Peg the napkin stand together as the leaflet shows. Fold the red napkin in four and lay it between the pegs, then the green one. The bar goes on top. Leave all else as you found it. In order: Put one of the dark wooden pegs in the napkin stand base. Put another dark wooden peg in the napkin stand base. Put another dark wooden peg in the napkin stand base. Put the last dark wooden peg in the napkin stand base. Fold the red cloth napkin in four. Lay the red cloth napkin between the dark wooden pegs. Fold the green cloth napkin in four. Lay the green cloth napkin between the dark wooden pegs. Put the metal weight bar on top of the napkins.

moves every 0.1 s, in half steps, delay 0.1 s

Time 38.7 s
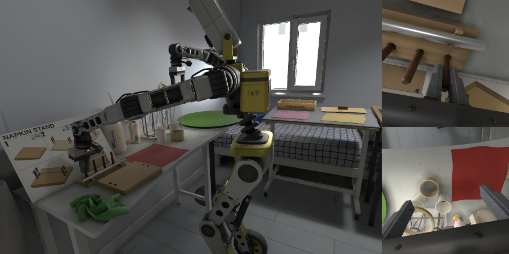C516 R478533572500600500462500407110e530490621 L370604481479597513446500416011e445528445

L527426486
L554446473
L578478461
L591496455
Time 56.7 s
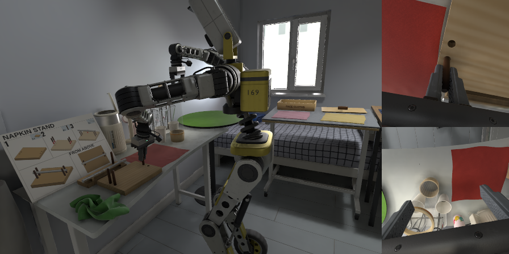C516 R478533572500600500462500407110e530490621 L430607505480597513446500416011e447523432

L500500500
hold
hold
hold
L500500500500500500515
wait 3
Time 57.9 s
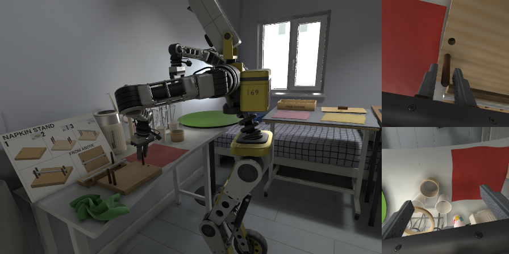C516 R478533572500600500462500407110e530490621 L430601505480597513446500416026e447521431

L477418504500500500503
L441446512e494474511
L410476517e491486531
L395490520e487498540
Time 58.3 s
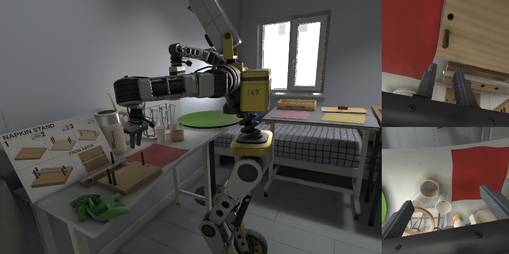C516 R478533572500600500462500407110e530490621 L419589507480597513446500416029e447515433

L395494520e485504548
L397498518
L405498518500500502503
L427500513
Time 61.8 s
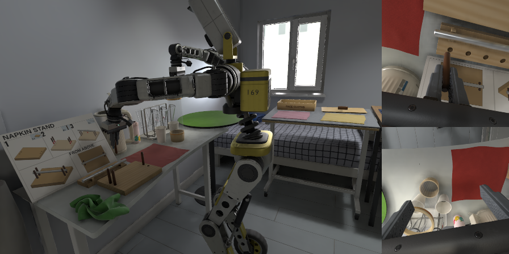C516 R478533572500600500462500408110e530490621 L402586511479597513446500416011e445515441

L611476483e516476444
L611480479
L608484474
L595498468
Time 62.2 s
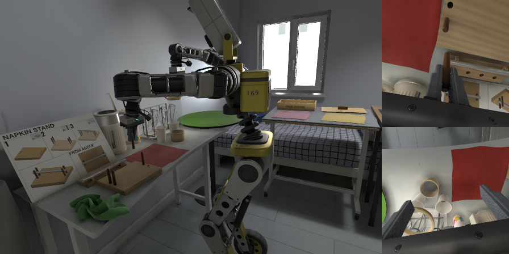C516 R478533572500600500462500408110e530490621 L426581506479597513446500416011e448511429

L575516465
L545546475
L516566491e497524504
L502568500e492520513
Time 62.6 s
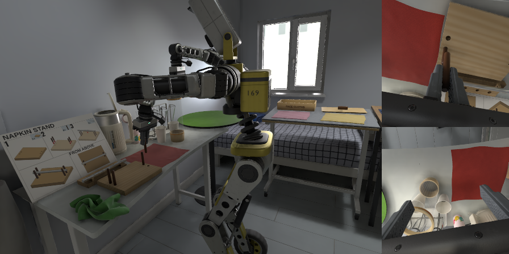C516 R478533572500600500462500407110e530490621 L437589501480597513446500416011e450515424

Re500502502 L500554502e494522511
L500532500
hold
hold
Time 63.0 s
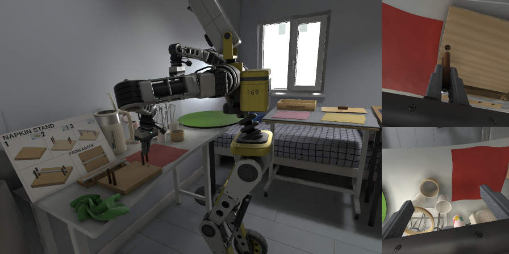C516 R478533572500600500462500407110e529490622 L436597501480597513446500416011e449518426

hold
hold
L500512500
L502524498
L502528498
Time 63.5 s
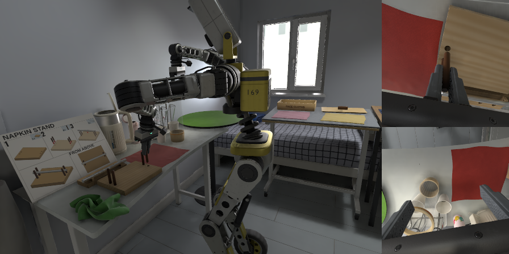C516 R478533572500600500462500407110e529490622 L437599501480597513446500416011e449519426

L500524500
L500522500
L500522500
L500522500
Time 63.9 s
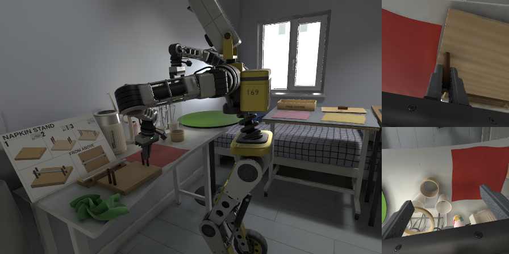C516 R478533572500600500462500407110e529490622 L437604501480597513445500416011e449522427

L500522500
hold
hold
hold
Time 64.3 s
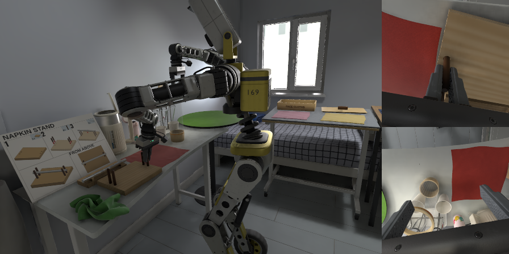C516 R478533572500600500462500407110e529490622 L437607501480597513446500416011e449523428

L500500500
hold
hold
hold
R501522496502516500494 L500500500500500500515
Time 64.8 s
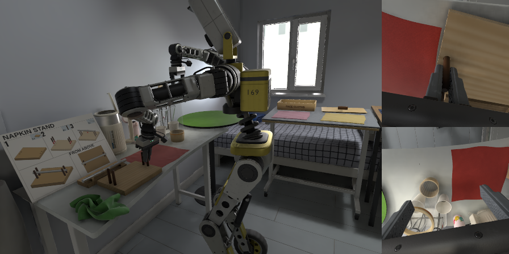C516 R478533572500600500462500407110e529490622 L437607501480597513446500416011e449523428

R502548490502536498483 L500498500
R501576484502554498500 L500482500
R501594482504568499488 L500460500500502500500
R504604478506574499500e471520491 L502438500496510501500
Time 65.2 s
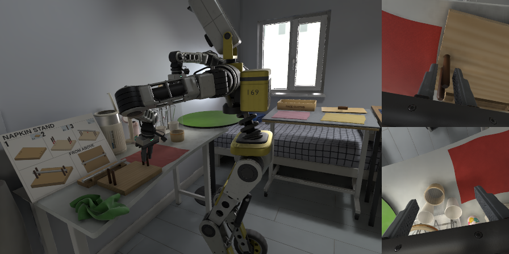C516 R478548570502600502430503428081e526494621 L437602501480597513445500416026e449521427

R504606478508578499488 L506430503490522500503
R504604478508578501500 L509456506482540501500
R504604478508578501488 L513490508475558502503
R503606480508578503500 L513508506471566501500e484486546
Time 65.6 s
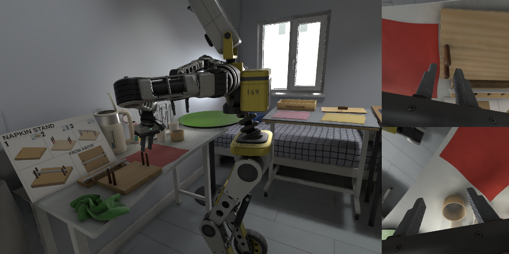C516 R479571565505600507402506479057e518501618 L439593502481598507424490436032e448515430

R502606480508578503489 L513514506472568499500e484486546
R502604478510576504500 L515518509472568497500e486490546
R504598478509574506494 L515520509472568495504
R503580484507560505500 L513518506473568493500
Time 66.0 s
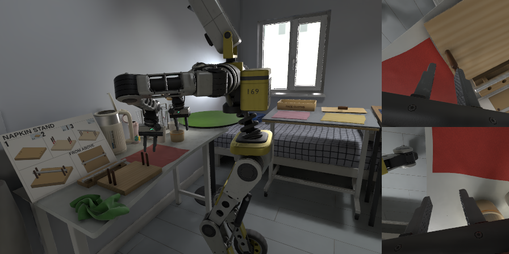C516 R480595560507599511407503536040e509512612 L442597503483598494403483486036e445513441

R502556490505544505500 L513516506473568491503
R501530492504524503500 L515520505474566487500
R498510498 L517526507474564485500
L511522506480554486500e497500542
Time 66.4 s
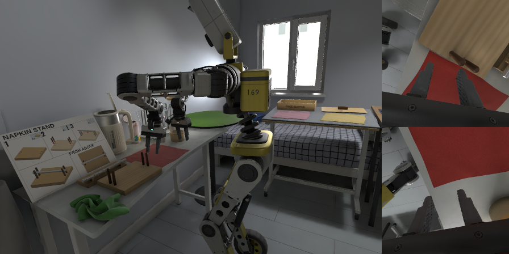C516 R480602558508599512416500554040e506518610 L445600505485597482407493537039e443514451

L510510504486540489500e499494530
L504504503493522495500e500498514
hold
R500498500
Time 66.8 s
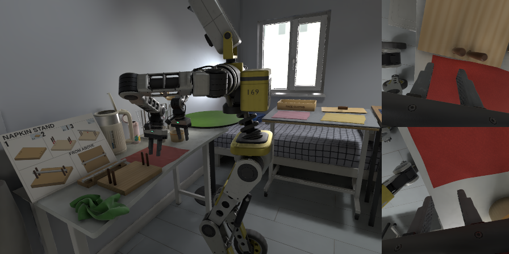C516 R480602558508599512416500554040e506517610 L446602505486597478416500555039e443513455

hold
hold
hold
hold
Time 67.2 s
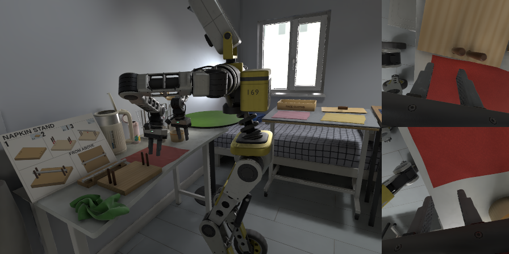C516 R480602558507599512416500554040e506517610 L446602505486597479416500554039e443513455

hold
hold
hold
R500522498493500505500 L500524500514500492500
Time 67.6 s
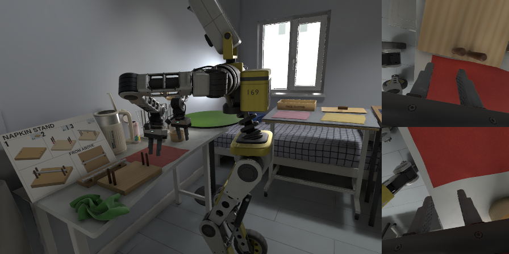C516 R480602558507599512416500554040e506517610 L446602505486597479416500554039e443513455

R499546494484502509497e514522513 L500548500525500484500
R499558494484502509500e516532513 L500558500527500482500
R499556496486502508500e516538511 L500556500525502484500
R500548498491500506500e510532504 L500550500516502491500
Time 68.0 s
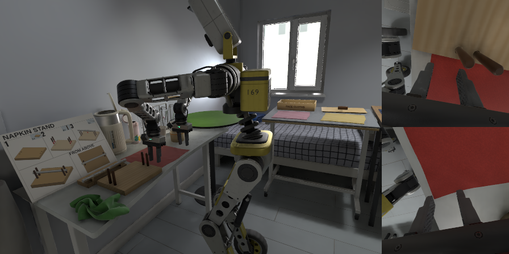C516 R480613557501600501416500555037e509524612 L446613505498600497416500555039e444521445

R500538500 L500538500507500497500
R500522500 L500522500
hold
L500500500
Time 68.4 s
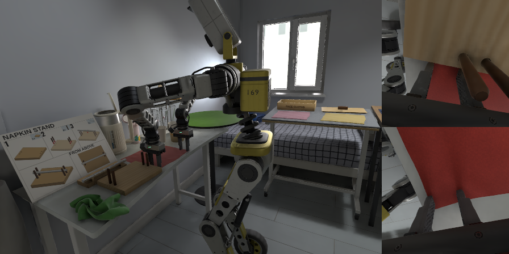C516 R480619557500600500416500555037e510527612 L446619505500600500416500555039e445525445

L500500500500500500497
hold
R500502500 L500502500
L500504500
R500504500 L500504500
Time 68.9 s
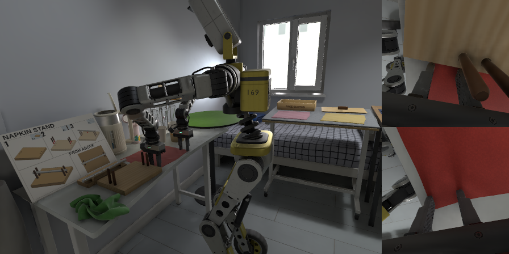C516 R480619557500600500416500555037e510527612 L446619505500600500416500555036e445525445

hold
L500506500500500500503
hold
R500506500 L500506500500500500497
R500506500500500500492 L500506500500500500492
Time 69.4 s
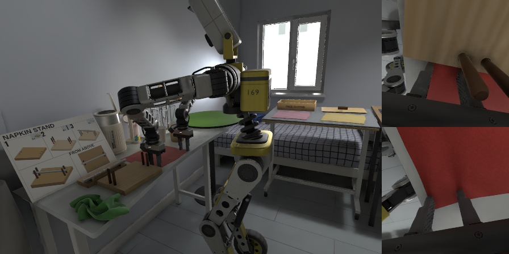C516 R480619557500600500416500555037e510527612 L446619506500600500416500555036e445525445

hold
R500504500 L500506498500500500492
hold
L500504500500500500492
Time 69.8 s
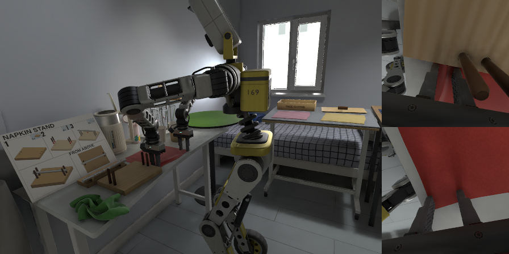C516 R480619557500600500416500555037e510527612 L446619506500600500417500555024e445525445

hold
R500504500500500500492 L500506500500500500493
R500506500
R500506500500500498492 L500506498500500500497
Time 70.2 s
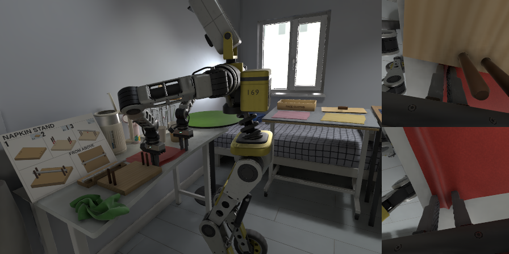C516 R480619557499600500416500555021e510527612 L446619506499600500417499555008e445525445

hold
R500504500500500500494 L500504498498498500497
L500506498
R502506500500500500497 L500506500500500500500
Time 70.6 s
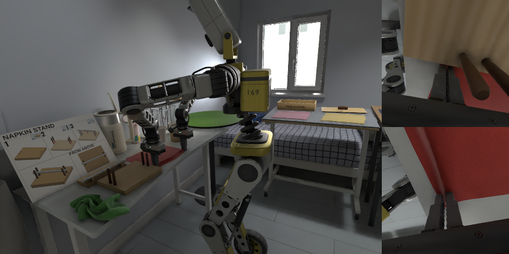C516 R480619557500600500416500555005e510527612 L446619506499600500416500554002e444525445

hold
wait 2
R502506500500500500497
hold
hold
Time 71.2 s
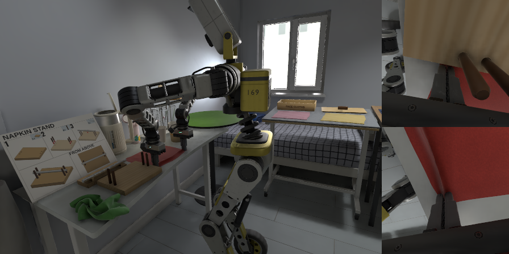C516 R480619557499600500416499555002e510527612 L446619506499600500416499555002e445525445

R504484501503500496500 L503484496496500501500
R508458499505500495500 L507458495491500505500
R509426497507500495500 L511424494484498507500
R513404498509498494500 L514402492480498511500
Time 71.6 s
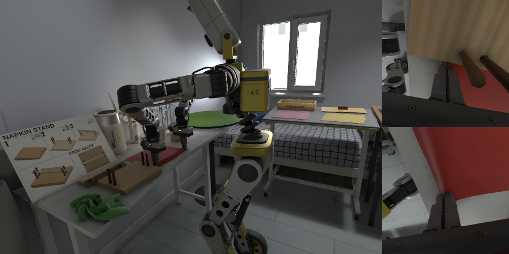C516 R481612557502600502416500555002e509522613 L447612505497600496416500555002e444520445

R514394498512498492500 L514392492479498513500
R517392497512498492500e495430495 L516392491480498511500e502428523
R517392495509498494500e501430496 L516392489484500507500
R517392495505500495500e509436497 L516392489489500506500
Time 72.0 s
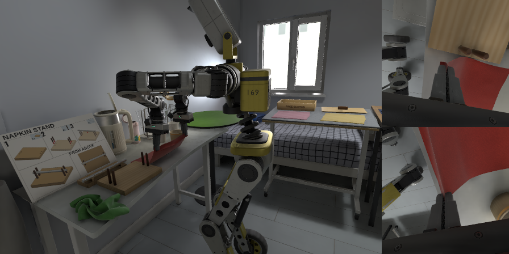C516 R484589556506599510415500553002e509508612 L450589503489598482416500554002e444504448

R517392493 L517392487
R520392491503500496500 L517392487
R520392489 L517392487
R511404494 L510402490
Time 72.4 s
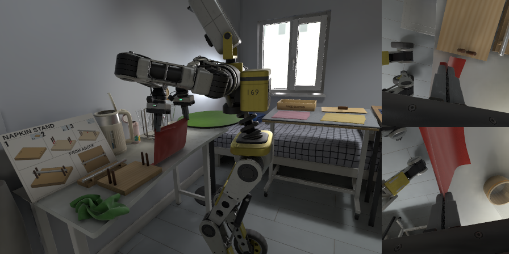C516 R488565554508599511415500553002e513495612 L454565501486597479416500554002e448493443

R481454515 L478452510
R447510535 L446510531e494504533
R433550545 L432550541
R435568543e487536502 L432566539
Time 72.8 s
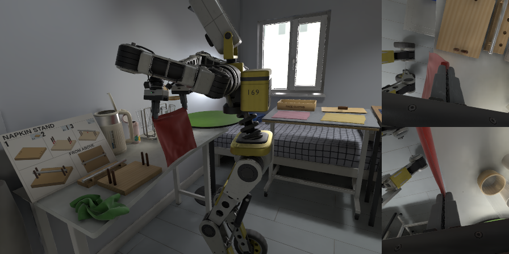C516 R482558558508599511415501553002e513496613 L448558505487597478415501553002e447492447

R440576538e486536500 L437574536500500502500
R443578537 L439578534
R442580539 L441580532
R443580537 L441580532
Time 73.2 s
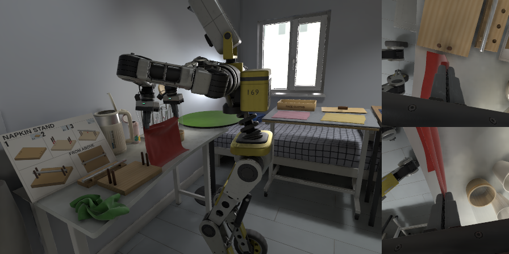C516 R469573566509599511415501553002e510504612 L436573513487597478415501553002e445501457

R445580537 L441578532
R447576537 L444576531
R456564531 L453564526e501542543
R467550525 L464548518e502530535
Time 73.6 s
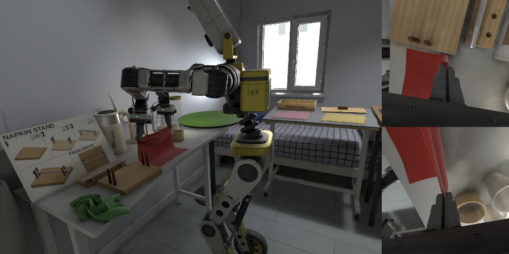C516 R458589573509599511416502554002e506513609 L424589520487597478415501553002e444512466

R481530515 L478528508e502516523
hold
hold
L496502497
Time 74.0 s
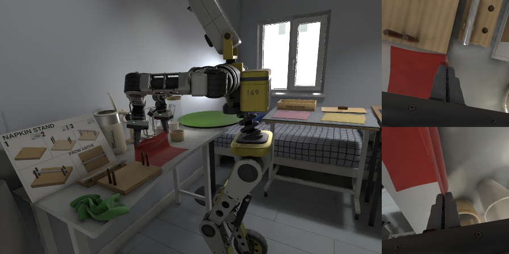C516 R454594575508599511415501553002e505515609 L421593522487597478415500553002e444513469

hold
hold
hold
R515516497 L510514492
R531530487 L525528484
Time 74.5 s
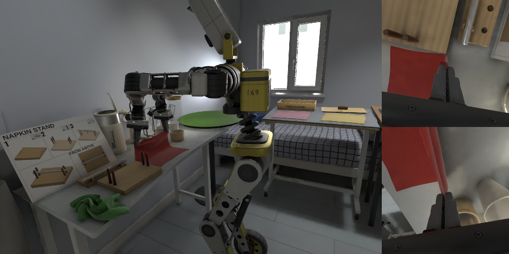C516 R454594575508599511415501553002e505515609 L421593522487597478415500553002e444514468

R546542480502502502500 L541540475500502500500
R557550474502504502500 L550550470
R560554470 L555552467500502500500
R558554470e502520500 L553552467
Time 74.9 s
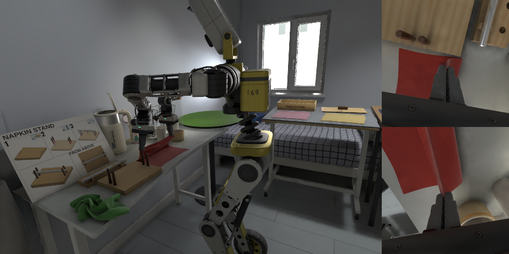C516 R465602569507599512416500555002e507519610 L431602517486597479416500554002e444517464

R556552469 L551550466
R552550473 L546548468
R534546482 L530544477
R516540493 L513538486
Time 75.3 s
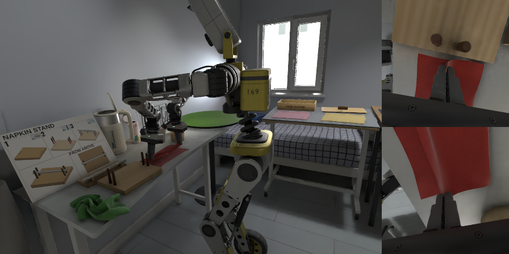C516 R476612563507599512416500555002e506524609 L441612510486597479416500555002e444521461

R504536501 L501536496
R497532506 L494532501e502512513
L494520499e502508514
R499510504500500500518 L496508499500500502518
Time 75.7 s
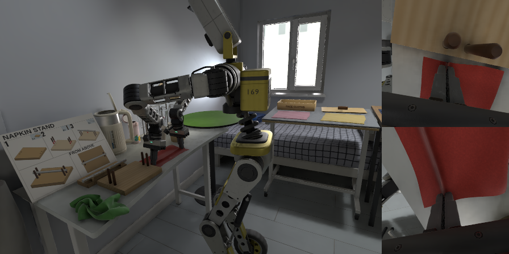C516 R476618562507599511416500555002e506527608 L442618510486597479416500555002e444524462

R495508507 L491508503
R488506512502500500534 L484506507500500500530
R483508513 L482506511
R484508511 L484506509
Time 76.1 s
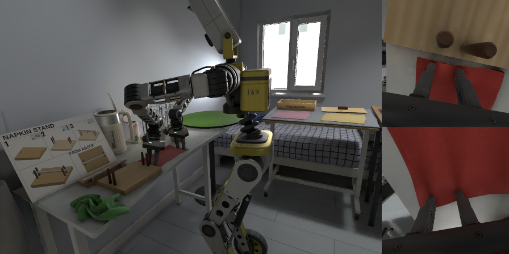C516 R474618564507599512416500555040e506527608 L440618511486597479416500554040e444524464

R488508508500500500500 L489506506
hold
hold
hold
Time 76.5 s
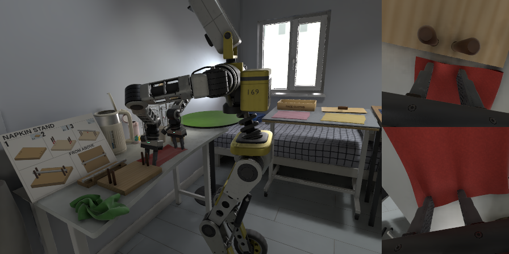C516 R472618565508599512417500555040e506527608 L438618512486597479416500555040e444525464

R498484502 L498482500
R498458500500502502500 L498456502500504500500
R500430490503514509500 L496428511501518494500
R503418480503530515500e503452509 L496416522502534488500
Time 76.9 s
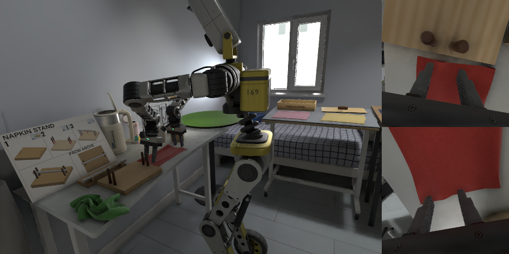C516 R472609564505599512419497559040e507522610 L438609513486597480420501559040e444519462

R501430470504546523500e498458502 L496430534503554484500
R502450464503558529500 L495452540503570480500
R505462462501562531500 L492464545505576481500e501484506
R505464460496564532500 L492466545507576481500e501490506
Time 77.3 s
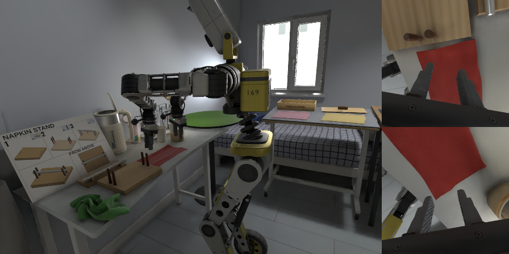C516 R473597557491598515450482585040e506516610 L436596521492599488457508590040e443513462

R501468458494566535500 L496470548509576483500e502492513
R497476457491566537500 L498478548509578485500
R492492454491566537500 L503492551507574485500
R485510449491568541500 L509512554505568483503
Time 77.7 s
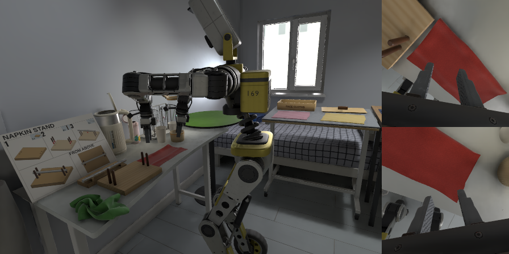C516 R472592547472594519502480598040e501519604 L436592532500600496513504599040e444514466

R472538440488566543500 L518542560501560482500
R464558441490560543500 L524560561497552483500
R468558452491548537500 L524558551497538485500e526544572
R478544464493532527500 L516542535498526489500
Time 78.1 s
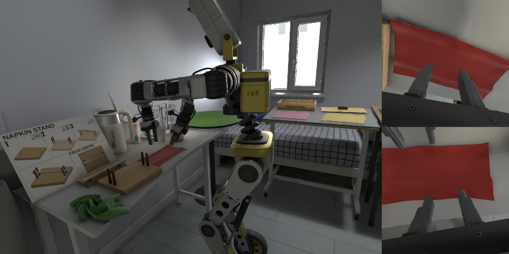C516 R466602535455584529548495588040e494534588 L441602544511599493549501587043e448524481

R489522482495516515500 L509522518499514496500
R497508493
hold
L498500500
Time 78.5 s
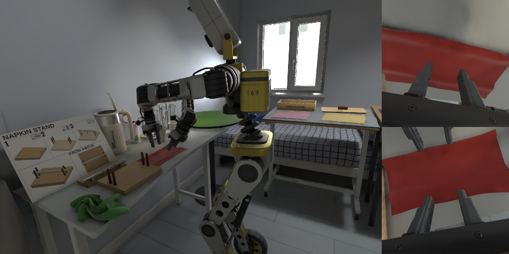C516 R464605533451582531554500584040e493538584 L442605547513599491555500584043e450527485

R500500502
hold
hold
R496516501 L493518503500498500500
